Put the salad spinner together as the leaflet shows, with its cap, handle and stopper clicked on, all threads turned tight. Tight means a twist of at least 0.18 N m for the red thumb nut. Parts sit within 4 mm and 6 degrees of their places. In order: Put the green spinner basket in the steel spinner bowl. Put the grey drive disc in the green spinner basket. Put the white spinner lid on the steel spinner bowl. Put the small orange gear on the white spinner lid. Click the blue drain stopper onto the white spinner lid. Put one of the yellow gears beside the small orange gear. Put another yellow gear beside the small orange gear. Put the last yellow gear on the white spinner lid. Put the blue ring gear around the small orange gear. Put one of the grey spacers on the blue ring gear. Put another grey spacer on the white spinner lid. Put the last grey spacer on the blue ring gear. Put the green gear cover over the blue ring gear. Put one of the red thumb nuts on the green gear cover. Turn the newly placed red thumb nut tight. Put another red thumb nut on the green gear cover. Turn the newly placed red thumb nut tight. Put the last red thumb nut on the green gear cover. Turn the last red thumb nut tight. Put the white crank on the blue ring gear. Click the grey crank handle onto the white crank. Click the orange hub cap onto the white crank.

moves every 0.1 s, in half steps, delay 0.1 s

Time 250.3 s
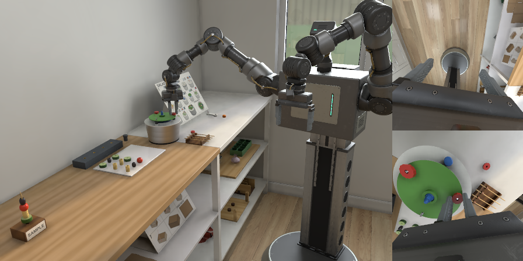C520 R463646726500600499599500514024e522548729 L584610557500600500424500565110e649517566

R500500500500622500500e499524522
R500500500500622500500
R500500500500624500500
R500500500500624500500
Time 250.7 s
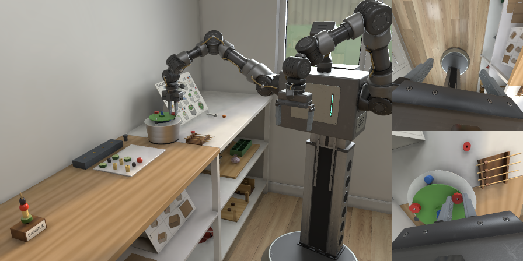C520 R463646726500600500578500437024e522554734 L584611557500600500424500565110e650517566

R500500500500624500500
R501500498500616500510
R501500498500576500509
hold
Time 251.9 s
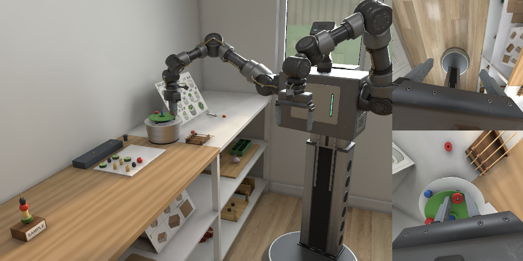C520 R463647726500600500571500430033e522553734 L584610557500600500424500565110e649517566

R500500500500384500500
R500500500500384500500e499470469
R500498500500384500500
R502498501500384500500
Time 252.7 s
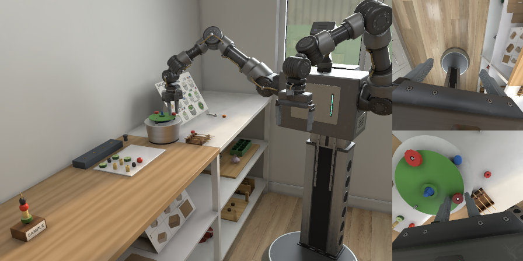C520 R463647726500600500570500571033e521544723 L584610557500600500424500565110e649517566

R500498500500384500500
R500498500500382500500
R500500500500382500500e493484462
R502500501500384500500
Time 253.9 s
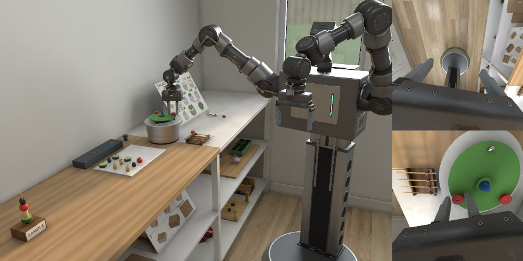C520 R463646726500600500400500499033e516539702 L584610557500600500424500565110e649517566

R500500500500384500500
R500500500500390500500e483510464
R500500500500426500500
hold
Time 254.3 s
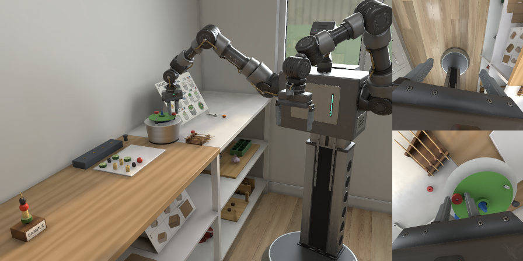C520 R463647726500600500428500431033e513541696 L584610557500600500424500565110e649517566

hold
hold
hold
hold
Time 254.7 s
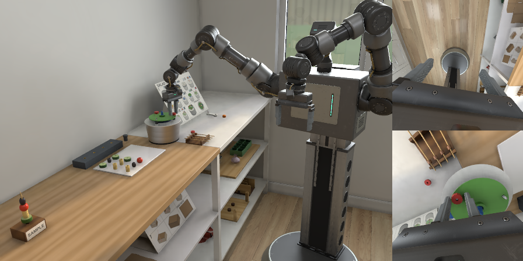C520 R463647726500600500432500426033e513541696 L584610557500600500424500565110e649517566

R501500498500500500467
hold
hold
hold
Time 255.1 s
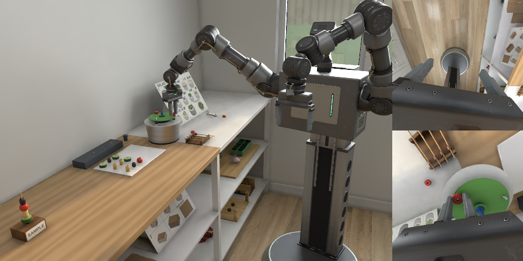C520 R463647726500600500432500426024e513541696 L584610557500600500424500565110e649517566

R500498500500524500500
R500498500500564500500
R500498500500600500500
R502500501500614500500
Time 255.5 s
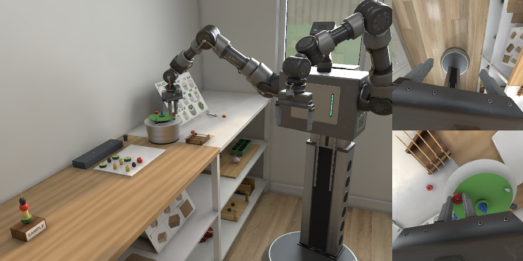C520 R463647726500600500411500455024e514540699 L584610557500600500424500565110e649517566

R502498501500616500500
R500498500500618500500
R500500500500618500500
R500500500500616500500
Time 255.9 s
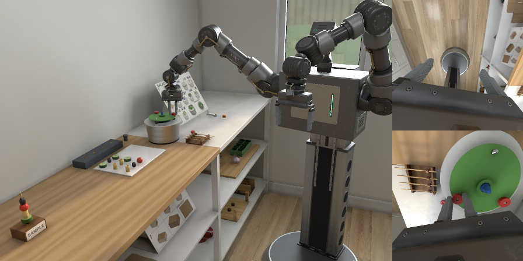C520 R463647726500600500405500532024e517539706 L584610557500600500424500565110e649517566

R500498500500616500500
R500498500500616500500
R500498500500618500500
R500500500500618500500e509506530
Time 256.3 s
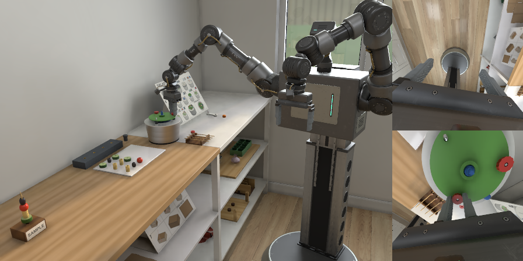C520 R463647726500600500455500589024e519540713 L584610557500600500424500565110e649517566

R500500500500616500500
R500498500500618500500
R501498498500616500500
R500498500500616500500
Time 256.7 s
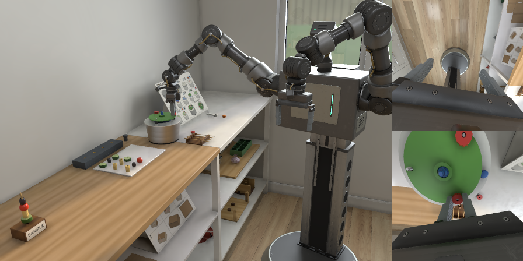C520 R463647726500600500532500595024e521542720 L584611557500600500424500565110e649517566

R500500500500616500500
R500500500500618500500
R501500498500618500500
R500498500500616500500
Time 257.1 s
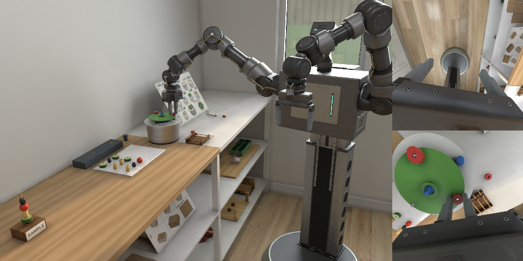C520 R463647726500600500590500545024e522546726 L584610557500600500424500565110e649517566

R500498500500616500500e503520523
R500500500500618500500
R501500498500616500500
R501500498500616500500
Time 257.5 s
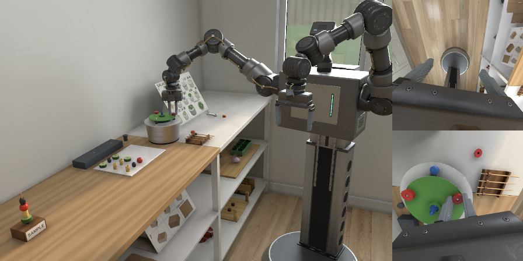C520 R463647726500600500595500468024e522551731 L584610557500600500424500565110e650517566

R500500500500616500500
R500500500500616500500
R500500500500616500500
R500500500500618500500e497524516
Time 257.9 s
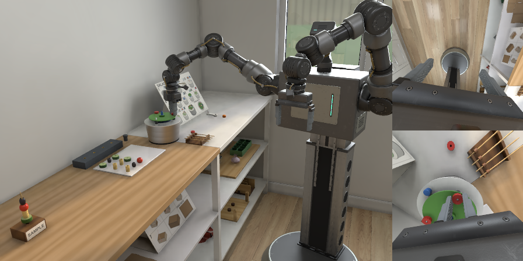C520 R463647726500600500545500411024e522557736 L584610557500600500424500565110e650517566

R500500500500594500510
R500498500500552500500
hold
hold
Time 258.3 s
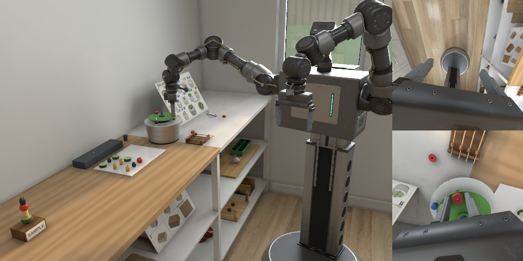C520 R463647726500600500504500400034e522559738 L584610557500600500424500565110e649517566

R503500499500474500500
R503500499500430500500
R502500501500394500500
R500500500500378500500
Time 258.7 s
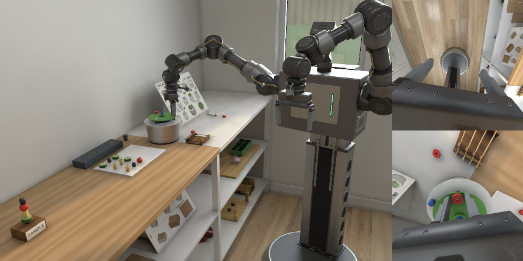C520 R463647726500600500541500409034e522557736 L584610557500600500424500565110e649517566

R500500500500376500500
R500498500500374500500e500466471
R500498500500374500500
R501498498500376500500
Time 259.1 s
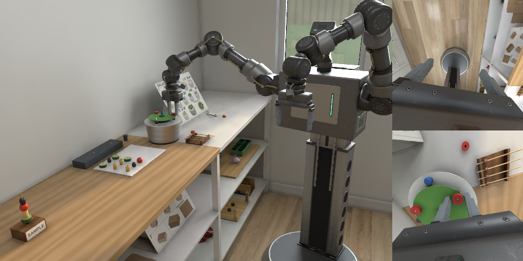C520 R463647726500600500595500469034e522551731 L584610557500600500424500565110e649517566

R501500498500378500500
R500500500500378500500
R502500501500376500500
R500498500500376500500e498476464
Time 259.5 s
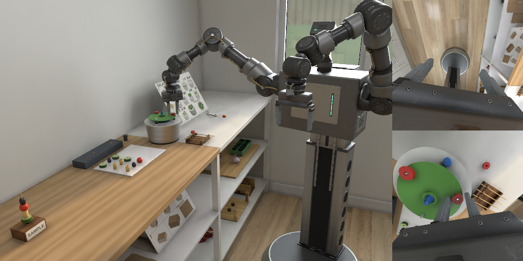C520 R463647726500600500587500549034e521546726 L584610557500600500424500565110e649517566

R500498500500376500500
R500498500500376500500
R501498498498376499500
R502500501498378499500
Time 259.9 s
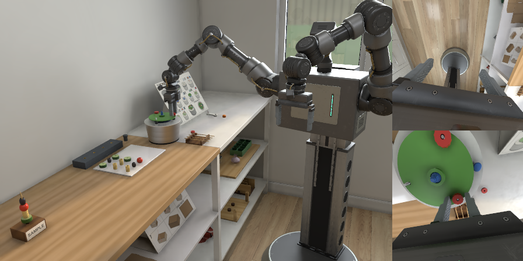C520 R463647726500600500522500598034e520542718 L584610557500600500424500565110e650517566

R502500501499378502500
R500500500499376502500e491486461
R500498500499376502500
R500498500500376500500
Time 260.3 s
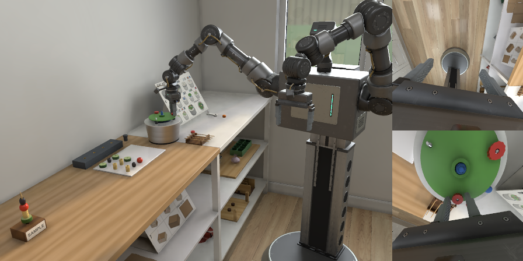C520 R463647726500600500443500582034e519540711 L584610557500600500424500565110e650517566

R500500500500376500500
R500500500500376500500
R502500501500376500500
R502500501500376500500
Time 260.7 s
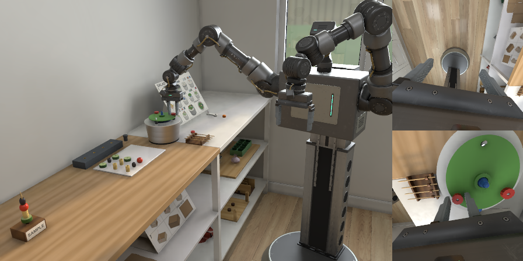C520 R463647726500600500401500513034e516539704 L584610557500600500424500565110e649517566

R500498500500376500500
R500500500500376500500
R500500500500400500500
R500500500500446500500
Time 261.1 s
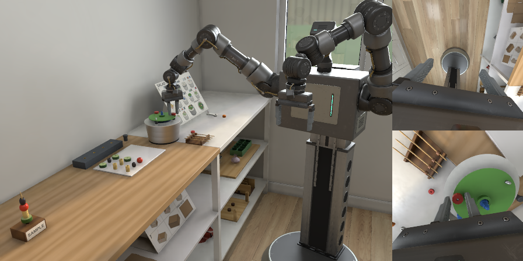C520 R463647726500600500421500439034e514540698 L584610557500600500424500565110e649517566

hold
R500498500500498500500
hold
hold
R500500500500502500466
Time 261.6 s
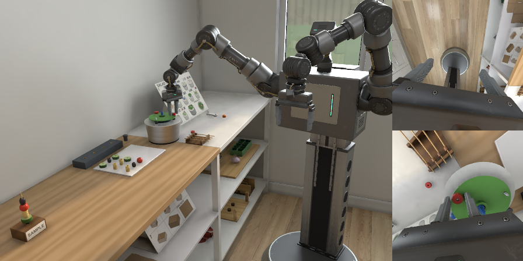C520 R463647726500600500426500432034e513541697 L584610557500600500424500565110e649517566

hold
R502500501
hold
R502500501500506500500
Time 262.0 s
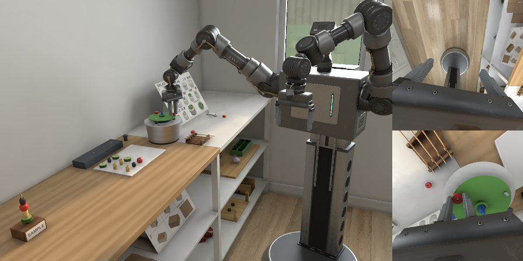C520 R463647726500600500426500433024e513541698 L584610557500600500424500565110e649517566

R502500501500542500500
R502500501500584500500
R500500500500610500500
R500500500500616500500
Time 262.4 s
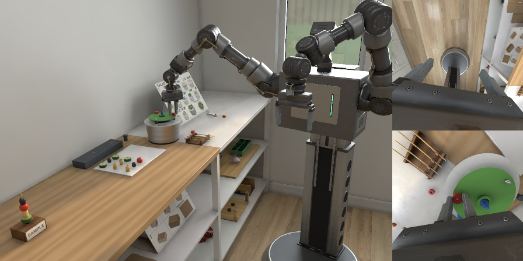C520 R463647726500600500404500472024e515540701 L584610557500600500424500565110e649517566

R501500498500616500500e511496529
R501500498500616500500
R500500500500614500500
R500500500500616500500
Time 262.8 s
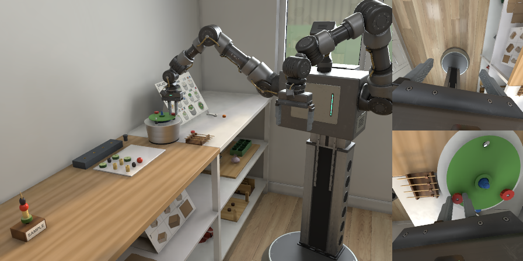C520 R463647726500600500412500547024e517539707 L584610557500600500424500565110e649517566

R500500500500616500500
R500500500500616500500
R500500500500616500500
R500500500500616500500
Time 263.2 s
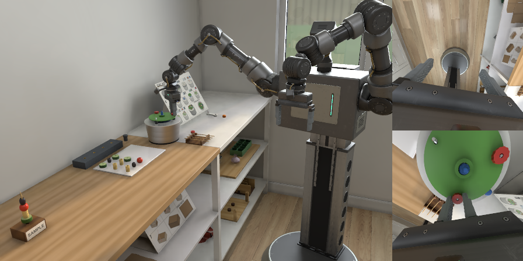C520 R463647726501600500471500596024e519541715 L584610557500600500424500565110e649517566

R500500500500616500500e509510530
R500500500500616500500
R500500500500616500500
R500500500500616500500
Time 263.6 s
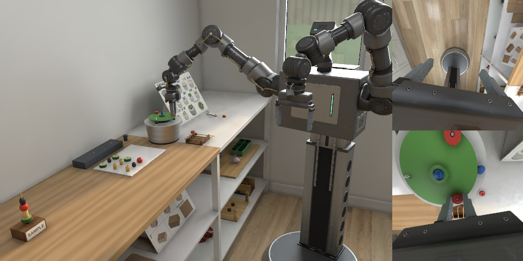C520 R463647726500600500546500589024e521543721 L584610557500600500424500565110e649517566

R500500500500616500500
R500500500500616500500
R500500500500616500500
R500500500500616500500
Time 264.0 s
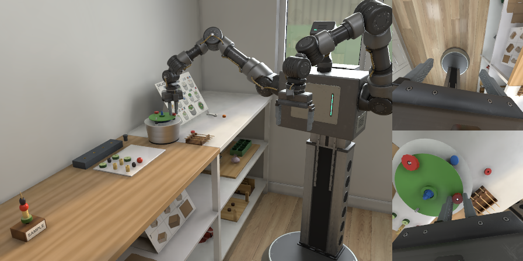C520 R463647726500600499595500530024e522547728 L584610557500600500424500565110e649517566

R500500500500616500500e501522522
R500500500500614500500
R500500500501616498500
R500500500501616498500
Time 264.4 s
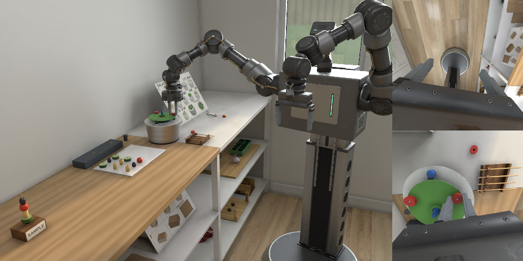C520 R463647726500600500589500455024e522552733 L584610557500600500424500565110e650517566

R500500500500616500500
R501500498500616500500
R501500498500616500500
R500500500500610500510e498522514
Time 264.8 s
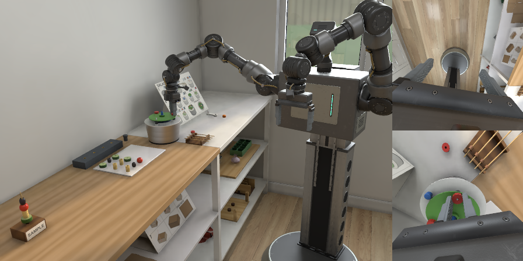C520 R463647726500600500532500405024e522558737 L584610557500600500424500565110e650517566

R500500500500572500509
R500500500500532500500
hold
R503500499500492500500
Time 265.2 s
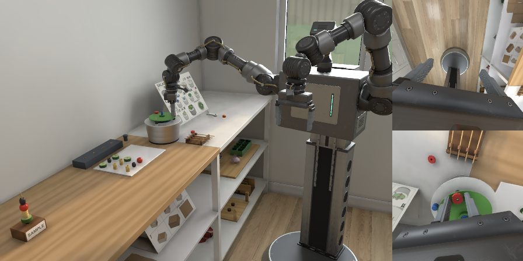C520 R463647726500600500500500400033e522559738 L584610557500600500424500565110e649517566

R503500499500454500500
R500500500500410500500
R500498500500384500500
R500498500500378500500
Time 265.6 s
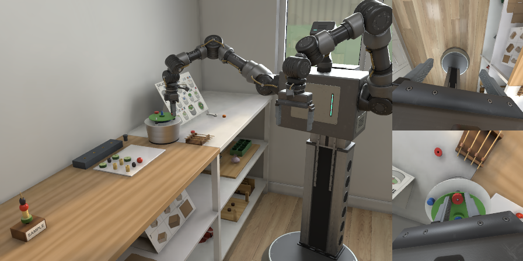C520 R463647726500600500546500411033e522556736 L584610557500600500424500565110e649517566

R500498500500376500500
R502500501500376500500e500468471
R500500500500374500500
R501500498500374500500
